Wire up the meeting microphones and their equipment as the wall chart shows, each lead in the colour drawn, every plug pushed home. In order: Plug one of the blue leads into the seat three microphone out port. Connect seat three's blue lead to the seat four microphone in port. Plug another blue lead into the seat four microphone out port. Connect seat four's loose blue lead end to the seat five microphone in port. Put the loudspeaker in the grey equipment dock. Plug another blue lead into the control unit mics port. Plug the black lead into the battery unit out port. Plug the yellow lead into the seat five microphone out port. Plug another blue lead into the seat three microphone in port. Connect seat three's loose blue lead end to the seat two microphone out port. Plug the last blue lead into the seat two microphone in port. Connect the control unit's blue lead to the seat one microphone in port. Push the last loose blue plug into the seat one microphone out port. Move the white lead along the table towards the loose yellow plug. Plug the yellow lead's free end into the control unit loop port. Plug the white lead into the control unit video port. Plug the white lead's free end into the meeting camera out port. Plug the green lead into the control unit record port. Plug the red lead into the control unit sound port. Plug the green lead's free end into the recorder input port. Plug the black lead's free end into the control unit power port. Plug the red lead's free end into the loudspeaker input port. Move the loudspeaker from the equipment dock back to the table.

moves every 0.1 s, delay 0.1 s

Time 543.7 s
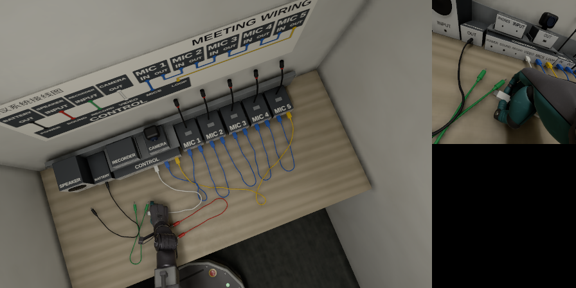C579 R427852236466594497490499600001t518533604i519562604m506536586r491531578l482532570e455794188

Rt500507497i501492496m500499497r500499496l501499498
Rt501513494i502487492m500498496l501499496
Rt501515493i503486491m500498496r500499496l502499496
Rt501517492i503485491m500498496r500499496l502499496
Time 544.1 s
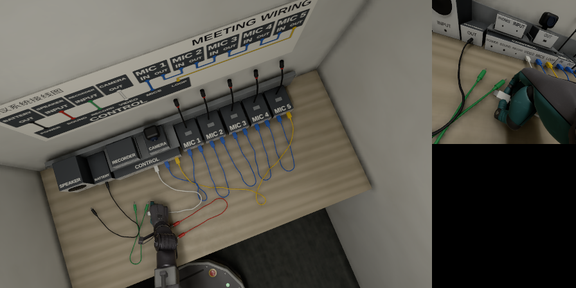C579 R427852236466594497490499600000t518533603i519560603m506535583r492530576l482531567e455794188

Rt502517491m501498496r500499496l501500496
Rm501499496r500499496l501499496
Rm500499496r500499496l501499496
Rm500499496r500499496l501500496
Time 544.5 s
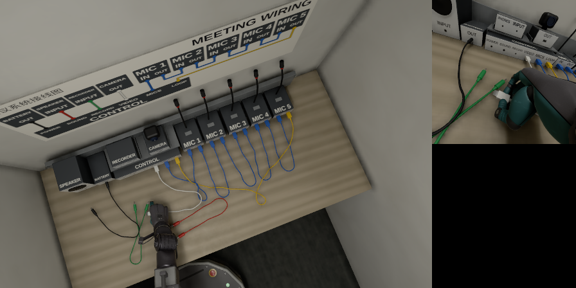C579 R427852236466594497490499600000t518534604i520560604m507533578r492529571l484530562e455794188

Rl501499502
Rm500499498
hold
Rl501500503
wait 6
R500491501
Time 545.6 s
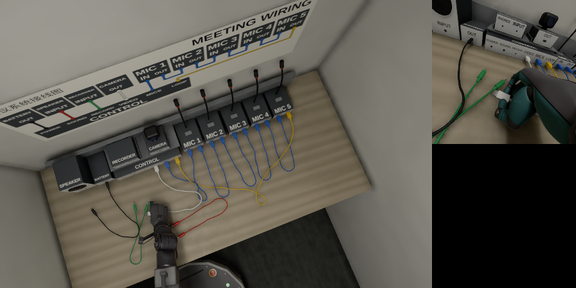C579 R427852236466594497490499600000t518534604i520560604m507531575r492529571l484529562e455794188

R501480501500502499500
R504472502499508499500
R506468503498514500500
R508468504498517500500
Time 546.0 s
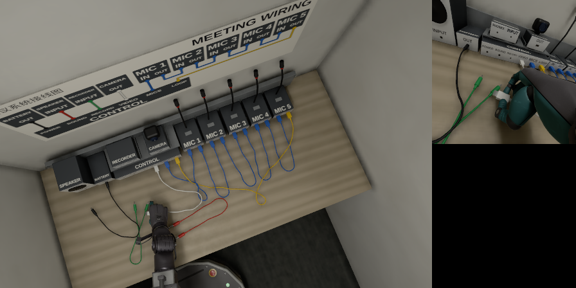C579 R429841236466594499501501600000t518534604i520560604m507531575r492529571l484529562e454785187

R510470507498518500500
R514476514498519500500
R517482520498520500500
R518488524498520501500
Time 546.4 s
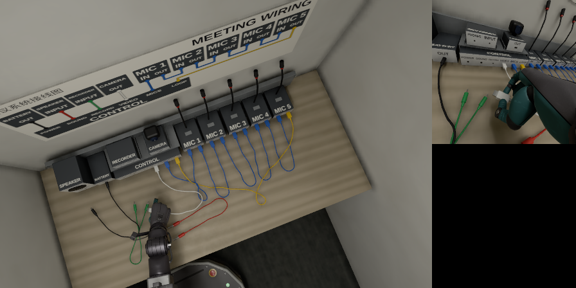C579 R434831241467594506527504596000t518534604i520560604m507531575r492529571l484529562e452776188

R518494527498519501500
R518498529498519500500
R518500529498519500500
R517501529498520501500
